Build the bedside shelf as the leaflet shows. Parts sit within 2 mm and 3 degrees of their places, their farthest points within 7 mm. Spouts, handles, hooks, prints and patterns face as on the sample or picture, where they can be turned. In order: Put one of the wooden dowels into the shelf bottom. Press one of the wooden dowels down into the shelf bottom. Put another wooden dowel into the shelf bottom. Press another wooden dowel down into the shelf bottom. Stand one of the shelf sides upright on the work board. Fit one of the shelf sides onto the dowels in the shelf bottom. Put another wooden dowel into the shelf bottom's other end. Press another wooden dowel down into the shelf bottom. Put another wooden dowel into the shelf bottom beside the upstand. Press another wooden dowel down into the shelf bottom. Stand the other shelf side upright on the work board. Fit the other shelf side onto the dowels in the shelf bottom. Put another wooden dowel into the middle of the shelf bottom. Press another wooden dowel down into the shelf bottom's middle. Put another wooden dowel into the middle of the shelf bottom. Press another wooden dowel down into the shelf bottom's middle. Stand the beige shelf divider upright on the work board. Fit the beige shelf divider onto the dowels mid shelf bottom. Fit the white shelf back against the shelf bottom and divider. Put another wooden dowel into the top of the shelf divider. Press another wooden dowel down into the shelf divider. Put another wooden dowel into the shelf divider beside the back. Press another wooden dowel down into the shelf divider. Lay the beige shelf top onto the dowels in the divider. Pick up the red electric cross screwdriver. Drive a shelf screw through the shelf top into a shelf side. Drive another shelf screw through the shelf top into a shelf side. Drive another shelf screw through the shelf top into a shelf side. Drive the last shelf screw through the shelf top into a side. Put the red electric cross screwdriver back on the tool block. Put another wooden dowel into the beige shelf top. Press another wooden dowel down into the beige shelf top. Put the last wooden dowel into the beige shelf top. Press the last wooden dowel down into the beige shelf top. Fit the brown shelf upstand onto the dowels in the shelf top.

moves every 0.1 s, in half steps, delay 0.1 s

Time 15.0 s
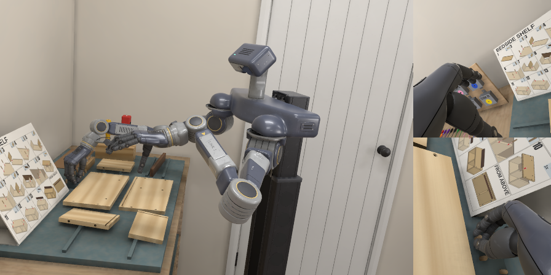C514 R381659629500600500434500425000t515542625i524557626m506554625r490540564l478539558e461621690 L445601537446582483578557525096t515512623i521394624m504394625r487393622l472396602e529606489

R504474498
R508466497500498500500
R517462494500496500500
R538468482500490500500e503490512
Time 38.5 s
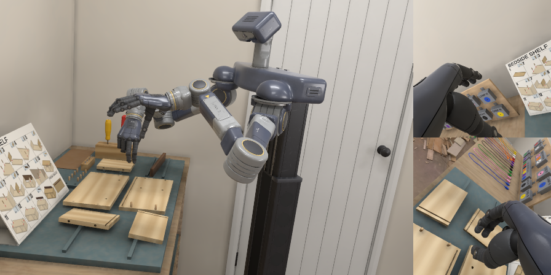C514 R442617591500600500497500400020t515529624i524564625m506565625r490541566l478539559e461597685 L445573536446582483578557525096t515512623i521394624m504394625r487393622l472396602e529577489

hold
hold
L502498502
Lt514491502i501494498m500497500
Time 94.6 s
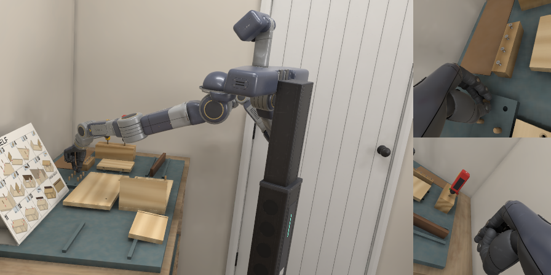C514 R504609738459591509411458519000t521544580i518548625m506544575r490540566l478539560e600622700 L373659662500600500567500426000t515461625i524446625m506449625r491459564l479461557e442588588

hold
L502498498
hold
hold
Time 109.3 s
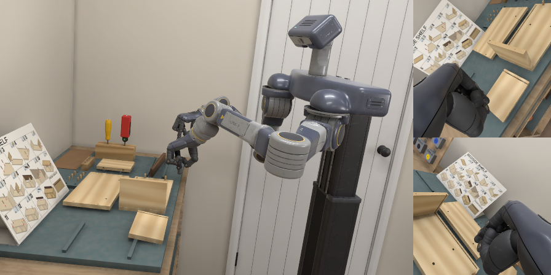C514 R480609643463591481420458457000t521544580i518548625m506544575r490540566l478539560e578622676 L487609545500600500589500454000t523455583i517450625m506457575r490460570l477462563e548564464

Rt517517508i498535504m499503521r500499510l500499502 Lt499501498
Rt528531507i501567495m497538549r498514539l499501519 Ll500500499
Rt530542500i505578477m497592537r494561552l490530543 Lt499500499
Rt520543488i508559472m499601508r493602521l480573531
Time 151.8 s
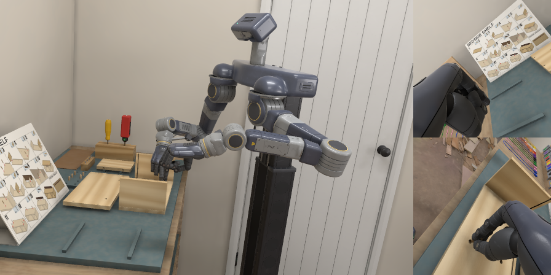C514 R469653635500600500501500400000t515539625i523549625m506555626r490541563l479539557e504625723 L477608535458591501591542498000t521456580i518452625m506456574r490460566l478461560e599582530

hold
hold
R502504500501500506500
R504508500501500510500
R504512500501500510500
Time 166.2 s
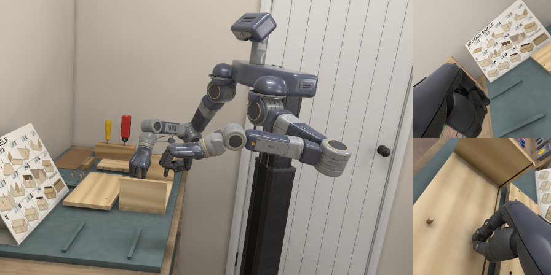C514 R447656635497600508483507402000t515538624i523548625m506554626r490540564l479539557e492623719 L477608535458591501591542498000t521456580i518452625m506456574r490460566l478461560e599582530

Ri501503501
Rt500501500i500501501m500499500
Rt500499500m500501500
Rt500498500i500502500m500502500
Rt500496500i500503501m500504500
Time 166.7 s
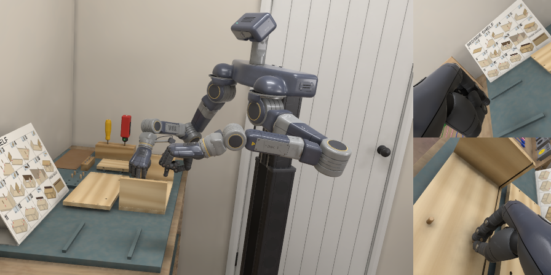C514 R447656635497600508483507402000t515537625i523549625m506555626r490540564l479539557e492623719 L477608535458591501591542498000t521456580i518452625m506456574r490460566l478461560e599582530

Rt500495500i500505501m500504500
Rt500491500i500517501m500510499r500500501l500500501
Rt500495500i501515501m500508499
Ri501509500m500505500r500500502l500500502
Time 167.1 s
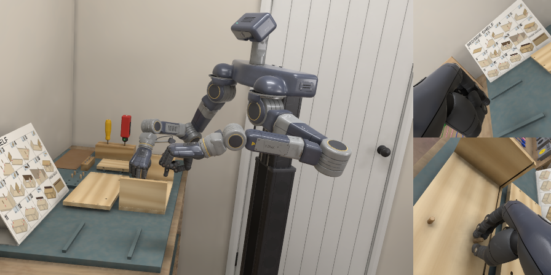C514 R447657635497600508483507402015t515530625i523559626m506563625r490540564l479539558e492623719 L477608535458591501591542498000t521456580i518452625m506456574r490460566l478461560e599582530

Ri500502499
Ri500499499m500499500
Ri500500499
hold
R502496502
R502492502
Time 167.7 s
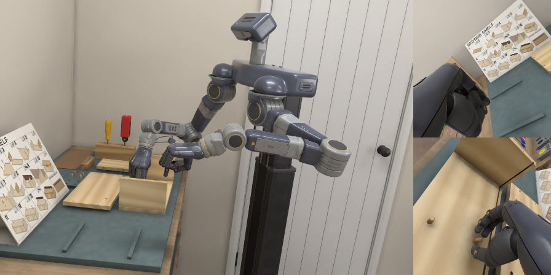C514 R447657635497600508483507402020t515529625i524564625m506565625r490540566l479539560e492623719 L477608535458591501591542498000t521456580i518452625m506456574r490460566l478461560e599582530

R502484502
R500476504
R497478514494500497500
R494484523488500497500
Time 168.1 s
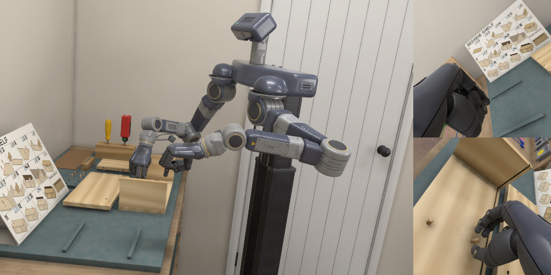C514 R447654635497600508483507402020t515529625i524564625m506565625r490540566l479539560e491622719 L477608535458591501591542498000t521456580i518452625m506456574r490460566l478461560e599582530

R494494523488500497500
R496498518492500497500
R499500512496500498500
hold
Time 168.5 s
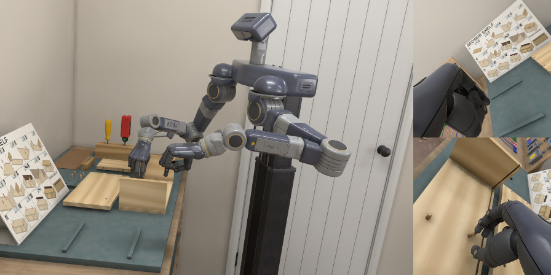C514 R445652639499600500483500402020t515529625i524564625m506565625r490540566l479539560e494622721 L477608535458591501591542498000t521456580i518452625m506456574r490460566l478461560e599582530

hold
hold
R502506500
R502516500
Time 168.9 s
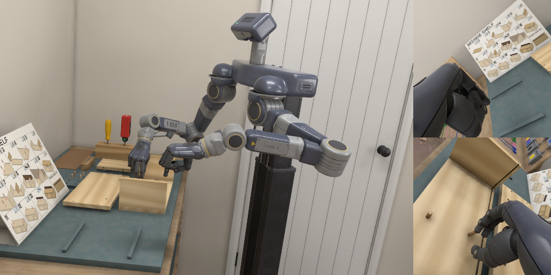C514 R445652639500600500483500401020t515529625i524564625m506565625r490540566l479539560e495623722 L477608535458591501591542498000t521456580i518452625m506456574r490460566l478461560e599582530

R502524502
R500530502
R500530504
hold
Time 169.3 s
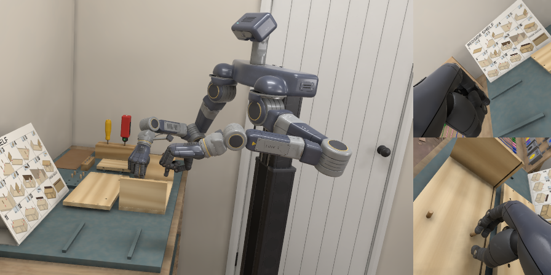C514 R445655638499600498483498402019t515529625i523562624m506565625r490540566l479539560e497624721 L477608535458591501591542498000t521456580i518452625m506456574r490460566l478461560e599582530

R501522508i501503502
R499524508i501504503
Ri501505503
R501526508i501506503
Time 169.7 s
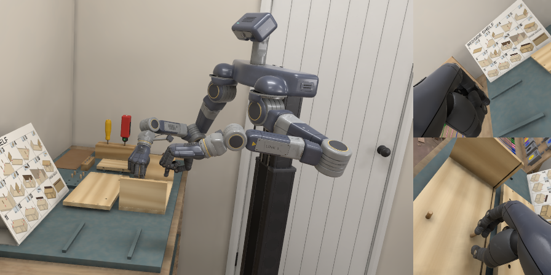C514 R445655638499600497483497402018t515529625i523560624m506565625r490540566l479539560e497624721 L477608535458591501591542498000t521456580i518452625m506456574r490460566l478461560e599582530

Ri501507503
Ri502508503
Ri502509503
Ri502510503
hold
Ri502511503
Ri502512503
R500502504502500500500
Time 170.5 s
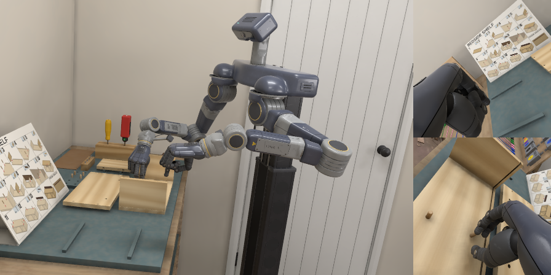C514 R445655638499600497482497402019t515529625i523561625m506565625r490540566l479539560e497624721 L478608535458591501591542498000t521456580i518452625m506456574r490460566l478461560e599582530

R499506506504500498500i502513503
R500496504506498499500i502508502
R504464502i499495499
R504432500i499492498
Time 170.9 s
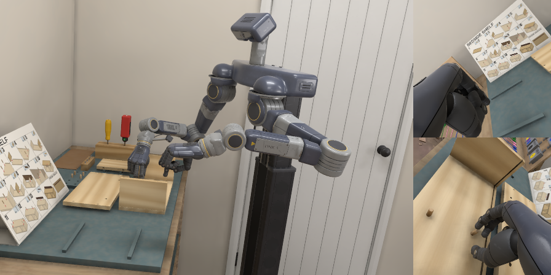C514 R445655639500600499483499401025t515529625i525573628m506565625r490540566l479539560e496624721 L477609535458591501591542498000t521456580i518452625m506456574r490460566l478461560e599582530

R504414502i499493498
R502406502e446462513
R500404502e442456512
R500406502e443456506
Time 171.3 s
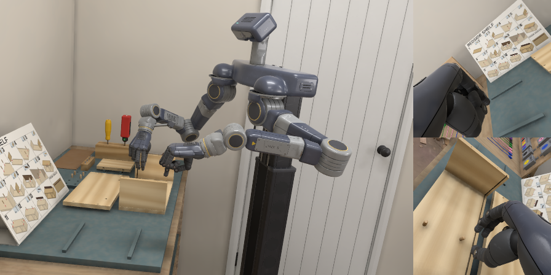C514 R445638639500600500483500401021t515529625i524565626m506565625r490540566l479539560e487618723 L477608535458591501591542498000t521456580i518452625m506456574r490460566l478461560e599582530

R502406500e443454502
R502412500e448452501
R504424500e456456500
R502444502e468468499
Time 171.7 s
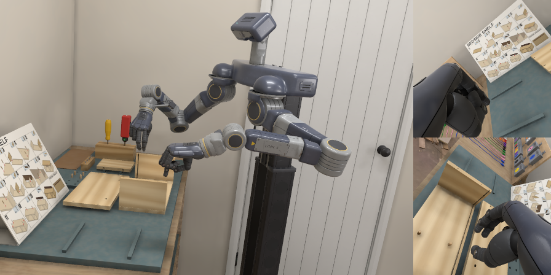C514 R445617639500600500483500401021t515529625i524565626m506565625r490540566l479539560e475608724 L477608535458591501591542498000t521456580i518452625m506456574r490460566l478461560e599582530

R502464502e480480500
R502482502
hold
hold
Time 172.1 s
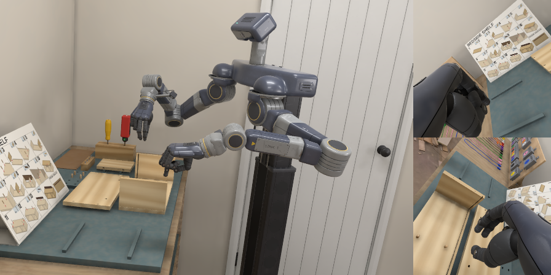C514 R445609639500600500483500401021t515529625i524565626m506565625r490540566l479539560e470602723 L477608535458591501591542498000t521456580i518452625m506456574r490460566l478461560e599582530

hold
hold
hold
R500500502
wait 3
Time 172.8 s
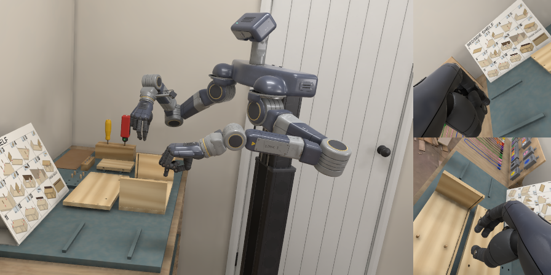C514 R445609639500600500483500401021t515529625i524565626m506565625r490540566l479539560e470602723 L477608535458591501591542498000t521456580i518452625m506456574r490460566l478461560e599582530

B500500498
B500501490
B500502479
B500504469
B500505460
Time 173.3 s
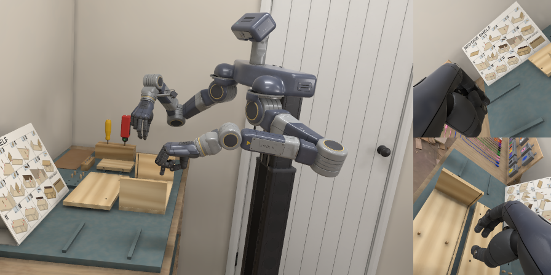C514 R445609643500600500479500402021t515529625i524565626m506565625r490540566l479539560e473602726 L473608538458591503591542494000t521456580i518452625m506456574r490460566l478461560e596582529

B500506450
R502500500 B499507442
B499508435
B500508430
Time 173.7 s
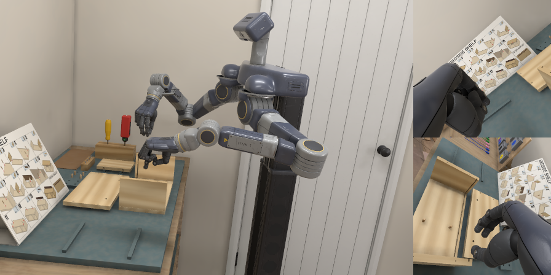C514 R447609658500600500464500407021t515529625i524565626m506565625r490540566l479539560e486602735 L458608550459591509589542480000t521456580i518452625m506456574r490460566l478461560e580582522

B500508425
B500509423
B500509421
B500509421
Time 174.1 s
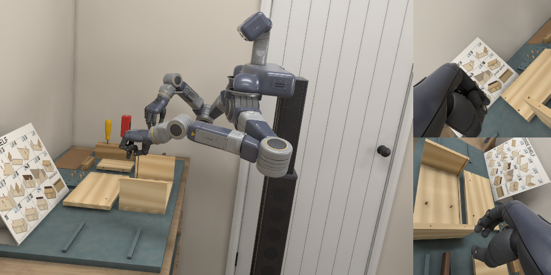C514 R455609679500600500444500417021t515529625i524565626m506565625r490540566l479539560e510602745 L440608572463591518582542460000t521456580i518452625m506456574r490460566l478461560e553582516

B500509423
B500509427
B500508431
B500507437
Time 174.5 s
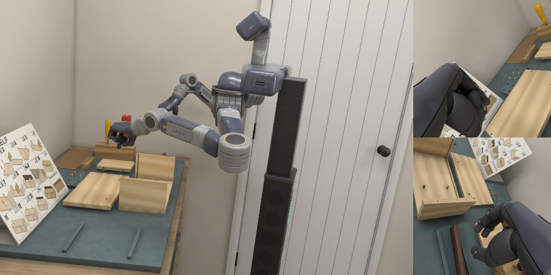C514 R467609698500600500426500433021t515529625i524565626m506565625r490540566l479539560e535602749 L428608597468591526571542443000t521456580i518452625m506456574r490460566l478461560e525582517

B500506444
B499506452
B499505461
B500503471
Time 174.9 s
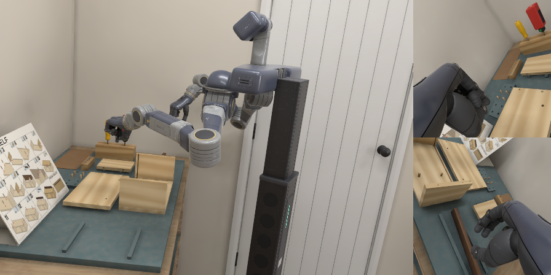C514 R478609710500600500416500446021t515529625i524565626m506565625r490540566l479539560e555602749 L423608616473591531560542432000t521456580i518452625m506456574r490460566l478461560e504582522

B500502482
B500501492
hold
hold
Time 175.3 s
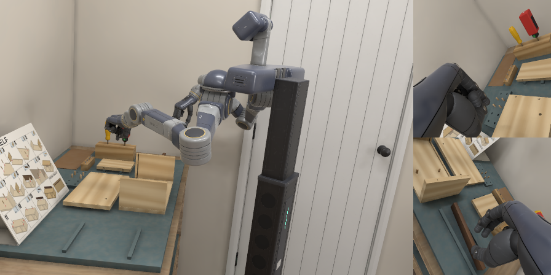C514 R481609713500600500414500450021t515529625i524565626m506565625r490540566l479539560e562602747 L422608621474591533557542429000t521456580i518452625m506456574r490460566l478461560e497582524

hold
hold
Lt506495504i498487503m500500505
Lt519480508i498455503m499492528r500502513l500501504
Lt529466506i502424488m497452551r497479545l497496524
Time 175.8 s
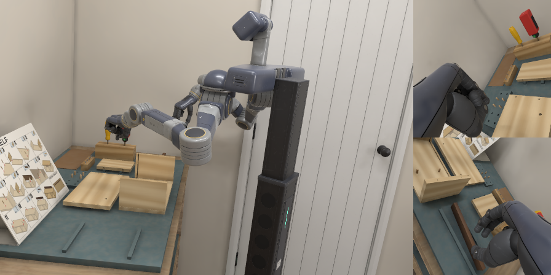C514 R481609713500600500414500450021t515529625i524565626m506565625r490540566l479539560e562602748 L422608621474591533557542429000t524453583i517446626m506457577r490460567l478461560e497582525

Lt529457498i505423474m498407534r494428550l488463544
Lt518458485i507446469m499405503r493396517l485425528
Lt506471483i508478483m500439481r495415487l486424503
Lt498484486i506495495r498460477l489453485
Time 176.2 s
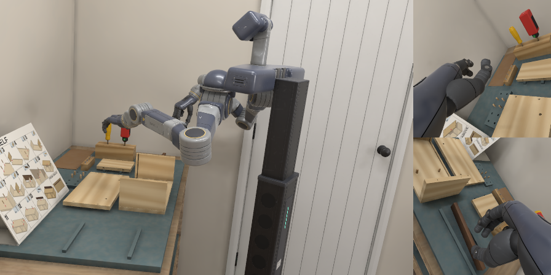C514 R481609713500600500414500450021t515529625i524565626m506565625r490540566l479539560e562602748 L422608621474591533557542429028t560405581i521362602m504363616r483376616l467410604e497582525

Lt498497497i504504504m501502501r500492492
Lt498508510i503510508m500542518r501521514l500504503
Lt492517518i502520515m501592501r504574515l505541515
Lt482521518i502524516m501597456r507602478l514576495
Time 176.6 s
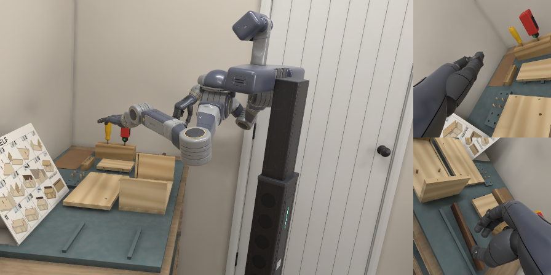C514 R481609713500600500414500450021t515529625i524565626m506565625r490540566l479539560e562602748 L422608621474591533557542429013t556401579i527367607m504378622r483370611l461385593e497582525

Lt478517511m501562439r506578443l515572463
Lt484507502i501511505r503531442l518537450
Lt493503500i500505502l507506468
Lt498503501m500499495r500499492l500499490
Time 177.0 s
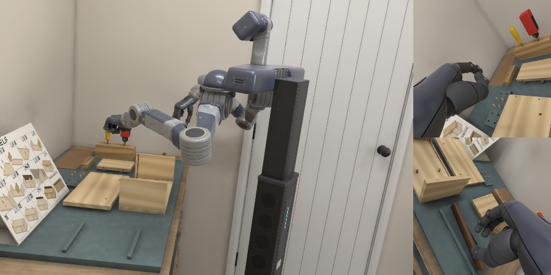C514 R481609713500600500414500450021t515529625i524565626m506565625r490540566l479539560e562602748 L422608621474591533557542429000t534419593i529389620m505460567r490463563l478463560e497582524

Lt500504503l500500498
Rt512505500i501510501m500504501r500500501 Lt500503502l500500498
Rt537521493i502535498m500523505r499499513l500499503
Rt549540478i503559487m500556499r496523546l497505526
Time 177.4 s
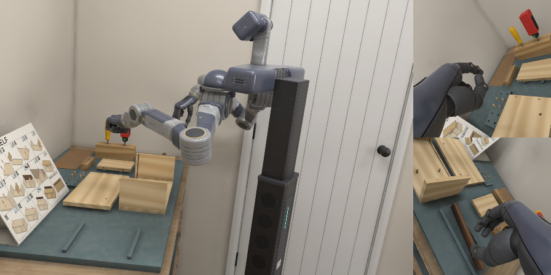C514 R481609713500600500414500450022t521531625i525570626m506567626r490540567l479539560e562602748 L422608621474591533557542429000t533422595i529390621m505459564r490462559l478463555e497582525

Rt539554463i501563473m498569487r491573549l489537544
Rt507557456i500544474m498563473r493604516l478572528
Rt491538469r496584486l481574502
Rt489517487i500507493m499514487r500539477l493545488
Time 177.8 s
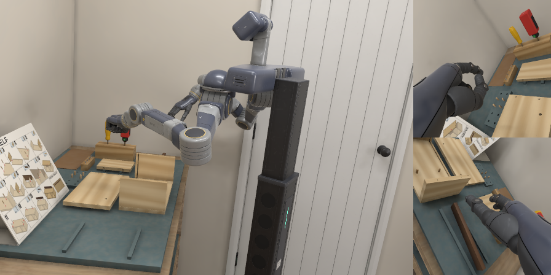C514 R481609713500600500414500450034t568593582i527639602m505644611r482624615l461589604e562602748 L422608621474591533557542429000t533422595i529390621m505459564r490462559l478462554e497582525

Rt496501500i501498502m499497502r500508492l500511493
Rt496494509i501488511m500453522r501480514l501496503
Rt490487515i502480516m501404505r504424518l507461513
Rt481482515i502478516m501399459r507397481l516428491
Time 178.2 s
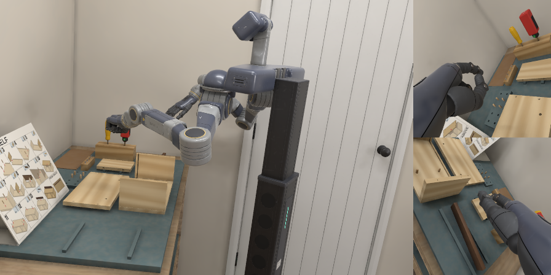C514 R481609713500600500414500450017t557598582i527635606m504624622r483632609l460612595e562602748 L422608621474591533557542429000t533422595i529390621m505459564r490462559l478462554e497582525

Rt477484510i502484510m500437439r506420445l517430462
Rt483491503l518463454
Rt493495500i500491504l507494471
Rt499497500i499494503m500501495l499500488
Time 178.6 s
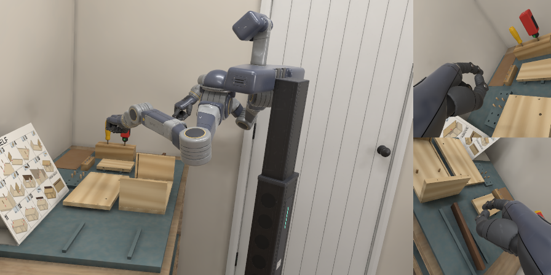C514 R481609713500600500414500450000t533581594i530616619m505540567r490536565l478536563e562602748 L422608621474591533557542429000t533422595i529390621m505459564r490462559l478462554e497582525

Rt500497501r500500498
R500500498498504500500t500498501r500500498l500501497 L502500500
R496502496498508498500r500501497 L502500502
R491506491496514498500 L499502506500500498500
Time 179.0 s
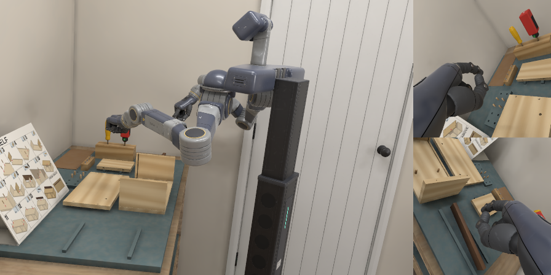C514 R481609712500600499413500451000t533578595i529610621m505540564r490536561l478537555e562602747 L422609621474591533557542429000t533422595i529390621m505459564r490462559l478462554e497582525

R485510488494520495500 L497504508
R480512484491528493500 L497508510498498496500
R478514484491532493500 L495510512499498494500
R476516481491534493500 L494512516499498494500
